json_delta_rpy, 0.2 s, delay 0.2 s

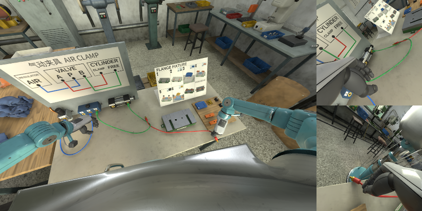R 261 -414 48, 2 -2 -100, -76 65 -3, 0, tips 14 40 125, 23 44 124, 6 51 125. L 376 300 162, 0 0 -100, -91 42 0, 21, tips 15 -29 124, 23 -64 125, 7 -65 125. Base. Camera 93 -13 716, 55 -10 -83, -18 -98 0

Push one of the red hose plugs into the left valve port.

{}
